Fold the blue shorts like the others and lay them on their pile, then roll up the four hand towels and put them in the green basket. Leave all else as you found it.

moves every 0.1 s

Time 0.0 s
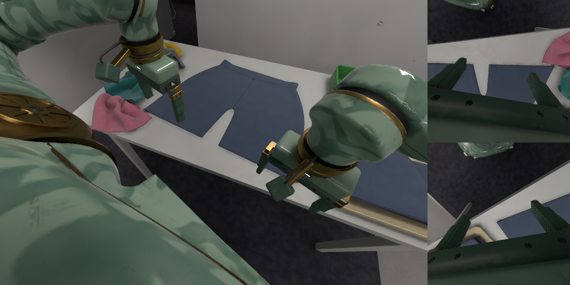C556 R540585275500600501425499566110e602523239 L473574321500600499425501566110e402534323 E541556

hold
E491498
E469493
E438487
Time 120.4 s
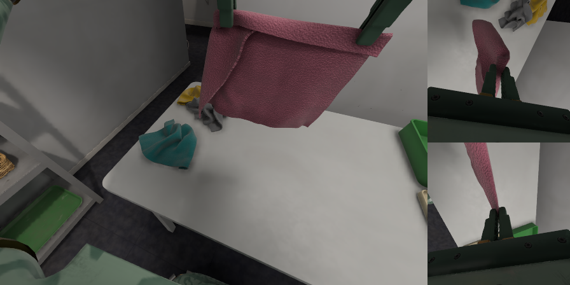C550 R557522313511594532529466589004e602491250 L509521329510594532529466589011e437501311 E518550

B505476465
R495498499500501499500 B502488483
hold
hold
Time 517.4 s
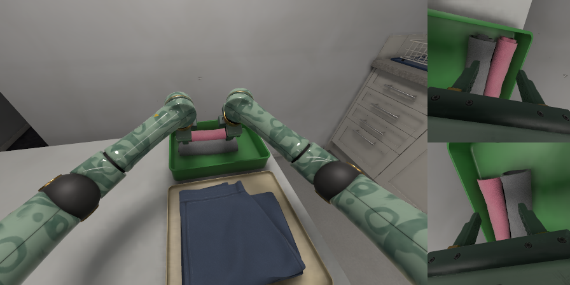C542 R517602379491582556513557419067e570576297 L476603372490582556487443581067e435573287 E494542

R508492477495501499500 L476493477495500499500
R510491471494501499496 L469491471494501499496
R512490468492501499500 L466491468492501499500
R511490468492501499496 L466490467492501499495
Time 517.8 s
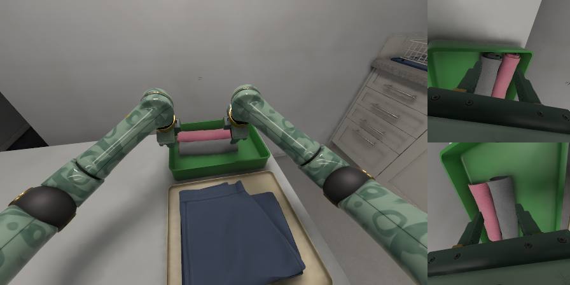C542 R521598368492587549512550414057e575578296 L464599361493587549487450586058e423576283 E494542

R511490468492501499500 L466490467492501499500e466499488
R512490468492501499495 L465490467492501499496
R512490468491501498500 L465490467492500499500
R512490468491501498496 L466490467491500499495
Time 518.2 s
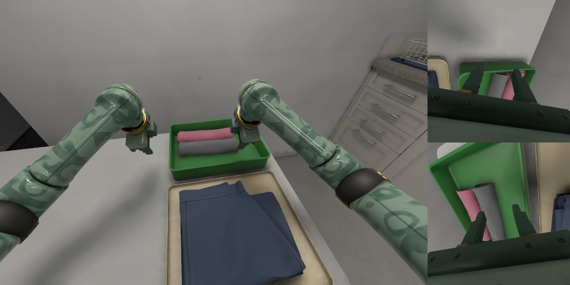C542 R526594354494592539512540409048e582577295 L449595347495591540488459591049e408576277 E494542

R512490467492502499500 L466490467491501499500
R512490467492502499495 L466490467492501499496
R512489467491501499500 L466490467492501499500
R512489467491501499496 L465490467491501499495
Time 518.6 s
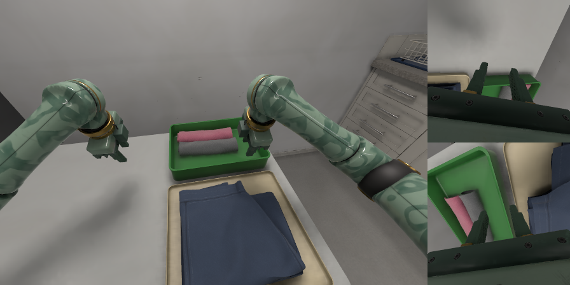C542 R531590340496596529511530405039e591570295 L435591334496595530489470595040e393570269 E494542

R512490468491501499500 L465489467491501499500
R511490469492501499500 L467490468492501499500
R509491474493501499500 L474492473493500499500
R507494482495501499500 L482494481495500499500
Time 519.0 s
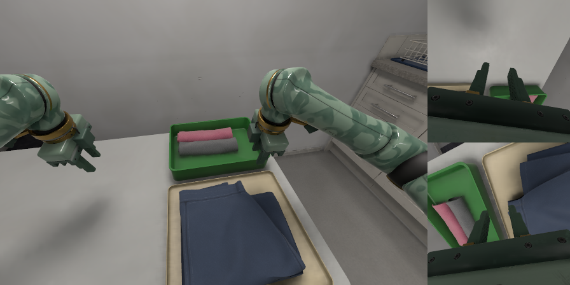C542 R535586328498598520510520402035e599560295 L421588321498598520489480597035e381562258 E494542

R504497491 L490496491
R501499496498500500497
R500499499499500500497
L500500499
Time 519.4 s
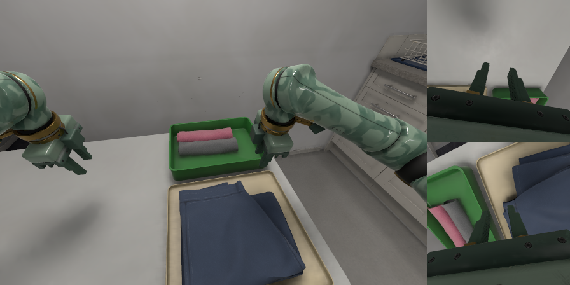C542 R536586326499599517509517402032e601558294 L419587319498598517490482598035e379561256 E494542

hold
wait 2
B500501500
B500504501
B500510502
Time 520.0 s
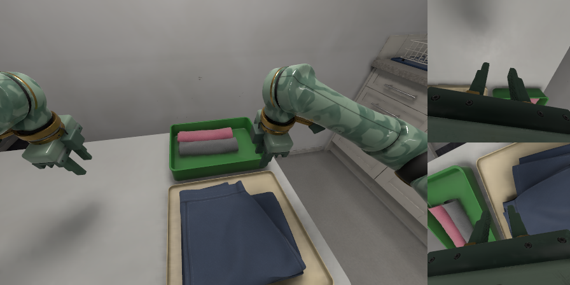C542 R536586326498599517509517402032e600558294 L418587319498598517490483598035e378561256 E494542

B500516503
L499500499 B500521505
B500526506
B500531507
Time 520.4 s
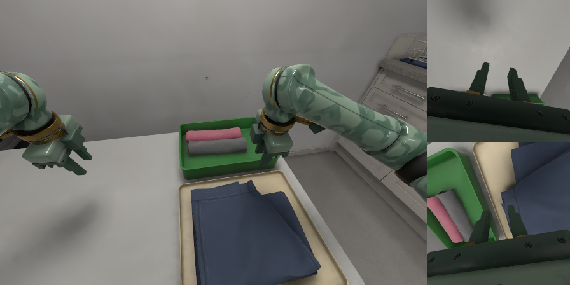C542 R536586326498599517509517402032e600558294 L419587319498598517490483598035e379561256 E494542

B500536508
B500541509
B500545509
B499549510
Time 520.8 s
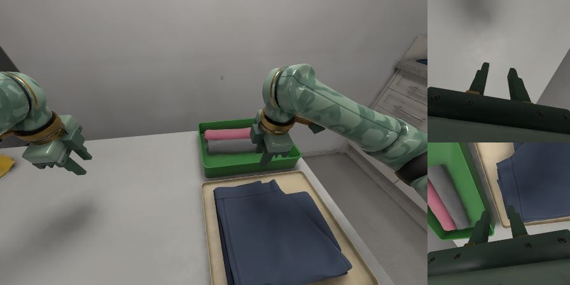C542 R536586326499599517509517402032e600558294 L419587319498598517490483598035e379561256 E494542

B499553511
B500556512
B500559513
B499561514
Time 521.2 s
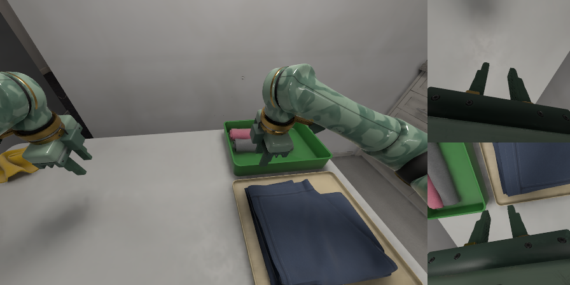C542 R536586326499599517509517402032e600558294 L419587319498598517490483598035e379561256 E494542

B499563514
B499565514
B499566514
B499567514
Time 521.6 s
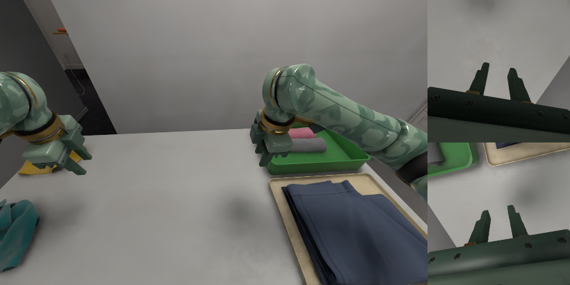C542 R536586326499599517509517402032e601558294 L419587319498598517489483598035e379561256 E494542

B500567514
B500566514
B499566514
B499565514
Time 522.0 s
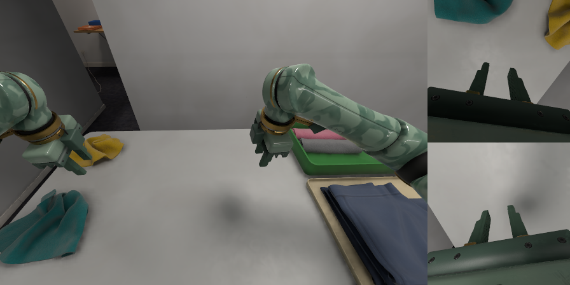C542 R536586326499599517509517402032e600558294 L419587319498598517490483598035e379561256 E494542

B499563514
B499561514
B499558513
B500555512
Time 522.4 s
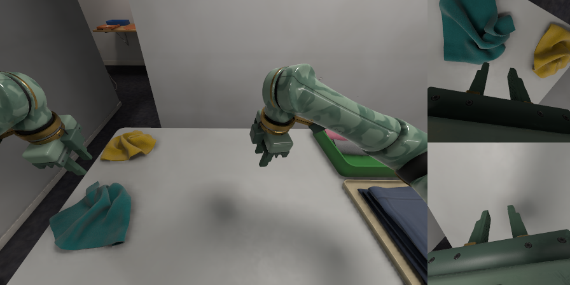C542 R536586326499599517509517402032e601558294 L419587319498598517489483598035e379561256 E494542

B500552511
B499549510
B499545509
B500540509
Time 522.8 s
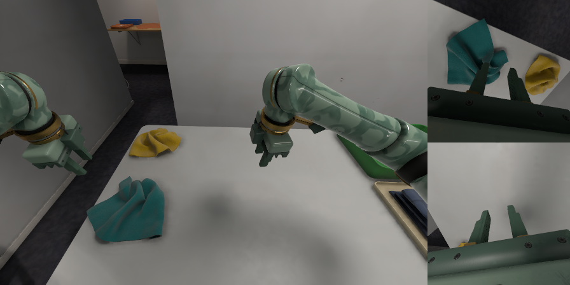C542 R536586326499599517509517402032e601558295 L419587319498598517489483598035e379561256 E494542

B500535508
B500531507
B500526505
B500520504
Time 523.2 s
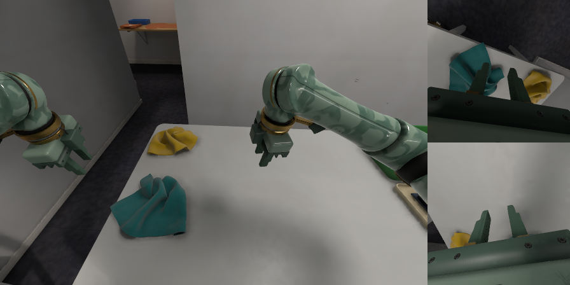C542 R536586326499599517509517402032e601558295 L419587319499598517489483598035e379561256 E494542

B500515504
B500510502
hold
hold
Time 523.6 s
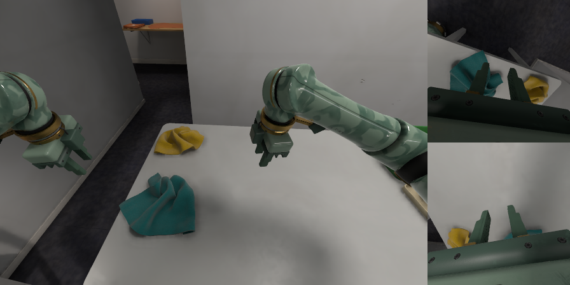C542 R536586326499599517509517402032e601558295 L419587319499598517489483598035e379561256 E494542

hold
E507502
E527508
E553515
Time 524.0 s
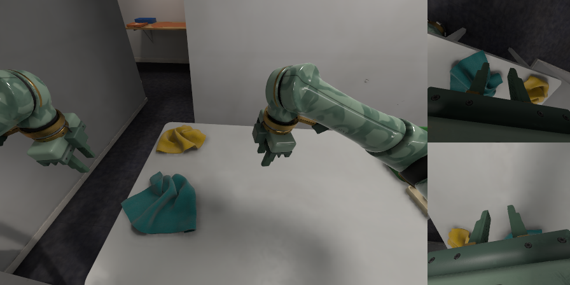C542 R539585325499599517506517402032e603558291 L422587322499598517493483598035e380560260 E496542

E569519
E564518
hold
hold
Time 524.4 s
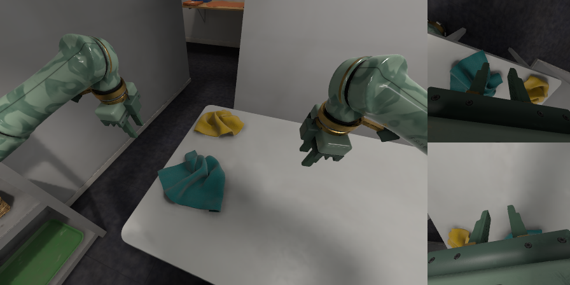C546 R563584313504599517481517403032e616556264 L449585340503598517518483597035e393559291 E511547

hold
hold
hold
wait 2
B501502501
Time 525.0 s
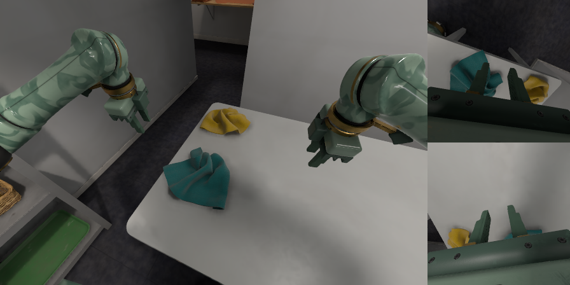C547 R565583312504599517479517404032e617556262 L452585341504598517520483596035e394558294 E512547

B504509505
B510518510
B514526514
B516531517
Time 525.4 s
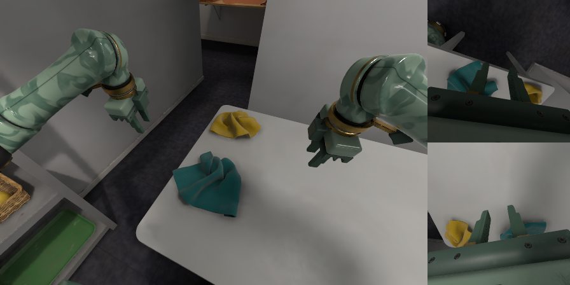C547 R565584311504599516479517404032e619556260 L452585341504598517520483596035e396558293 E512547

B516530517
B514525514
B509517509
hold
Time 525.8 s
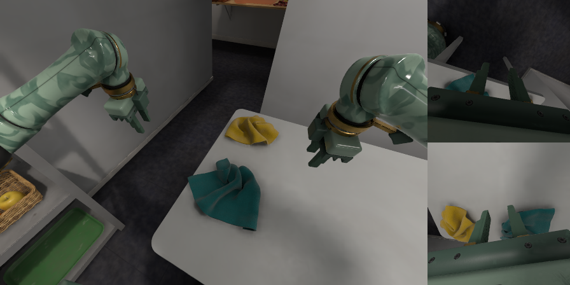C547 R566584311504599516479517404032e618556261 L452585341504599517520483596035e395558293 E512547

hold
hold
hold
hold
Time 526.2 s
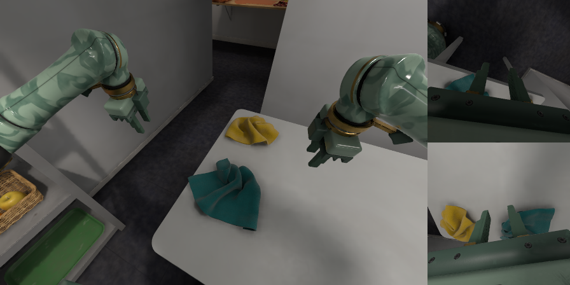C547 R565584311504599516479517404032e617556262 L452585341504598517520483596035e395558294 E512547

hold
hold
hold
hold
R495501500499496500500 L503502498498498498500
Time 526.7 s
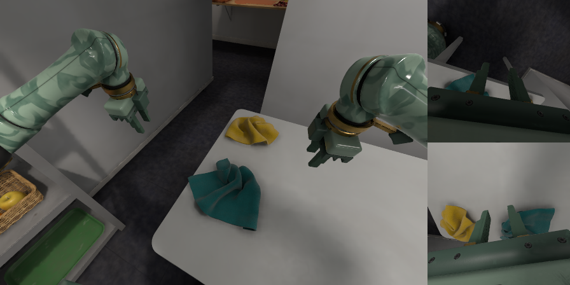C547 R565583312504599517479517404032e617556262 L452585341504598517520483596035e395558294 E512547

R489502501498492500500 L506504496495495496500
R483503503498488500500 L509507494492493494500
R478504505497485499500 L511508492490491492500
R477505504496483499500 L512509491489490491500
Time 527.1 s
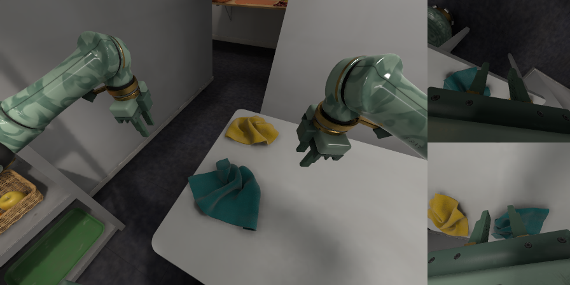C547 R559585313502599513495513401032e612558266 L455587339511599507509492599035e395559294 E512547

R477505504496483500500e484501513 L512509492489490491500
R478505504497483500500e484501512 L512508492489490491500
R478505504497483500500e484500512 L512508492489491491500
R479506504497483500500e484499512 L511508492489491491500
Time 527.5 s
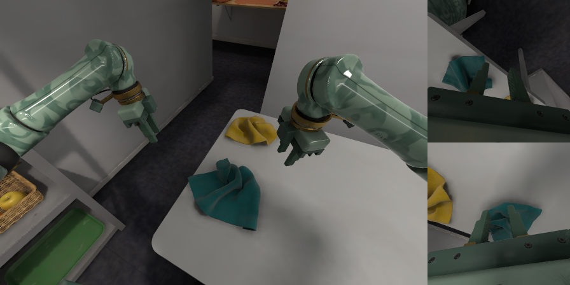C547 R549588315500600508521507402032e605558272 L461591336524597493495509599035e396562294 E512547

R481505505497483500497e483501511 L510508493488490491500
R482505505497483500500 L509507494488490491500
R482505505497484500500 L509507494489490491500
R483505506497484499500e483498509 L508507494489489492500
